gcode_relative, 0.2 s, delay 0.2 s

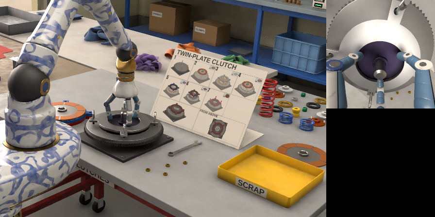R 502 65 83, 0 0 -100, 50 -87 0, 87, tips 0 -53 147, 44 25 147, -44 25 147. Base. Camera -721 -1141 822, 71 60 -37, 66 -75 6

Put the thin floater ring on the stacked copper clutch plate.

G91 G1 X0.1 Y-0.2 Z18.6 A0.0 B0.0 C0.0 S142.1
